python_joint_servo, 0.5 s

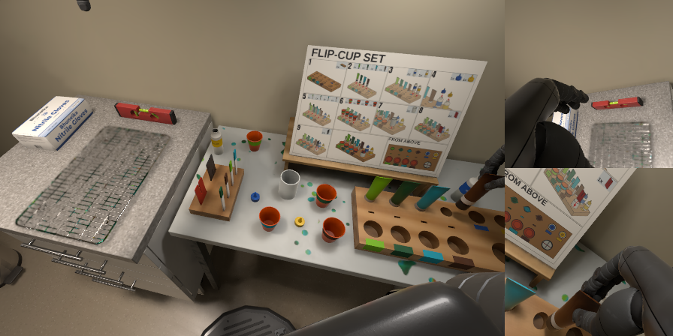R joints 105 129 -99 112 73 -59 16, 211 -638 189, 1 0 -100, 87 -50 1, 6, tips 17 34 125, 21 56 126, 5 55 125, -10 43 56, -22 42 51. L joints 106 12 -54 61 56 -105 38, 581 91 512, 0 0 -100, -100 0 0, 96, tips 15 12 123, 21 -106 124, 4 -106 125, -13 -107 122, -28 -104 102. Torso joints 350. Base. Head -17 50. Camera 68 -26 617, 61 -19 -77, -29 -96 0
right.servo_j([1.834, 2.251, -1.736, 1.953, 1.270, -1.025, 0.275])
right.gripper.move(0.006)
right.move_thumb(0.017, 0.034, 0.125)
right.move_index(0.021, 0.056, 0.126)
right.move_middle(0.005, 0.055, 0.125)
right.move_ring(-0.010, 0.043, 0.056)
right.move_little(-0.022, 0.042, 0.051)
left.servo_j([1.847, 0.215, -0.943, 1.072, 0.971, -1.826, 0.660])
left.gripper.move(0.096)
left.move_thumb(0.015, 0.012, 0.123)
left.move_index(0.021, -0.106, 0.124)
left.move_middle(0.004, -0.106, 0.125)
left.move_ring(-0.013, -0.107, 0.122)
left.move_little(-0.028, -0.104, 0.102)
torso.move(0.350)
base.move(0.000, 0.000, 0.000)
head.move(-0.298, 0.872)

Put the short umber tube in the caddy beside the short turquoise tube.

right.servo_j([1.860, 2.263, -1.850, 1.941, 1.217, -0.933, 0.272])
right.gripper.move(0.000)
right.move_thumb(0.019, 0.057, 0.116)
right.move_index(0.020, 0.039, 0.119)
right.move_middle(0.005, 0.049, 0.122)
right.move_ring(-0.010, 0.043, 0.055)
right.move_little(-0.021, 0.042, 0.051)
left.servo_j([1.845, 0.217, -0.943, 1.077, 0.971, -1.825, 0.662])
torso.move(0.353)
head.move(-0.297, 0.870)
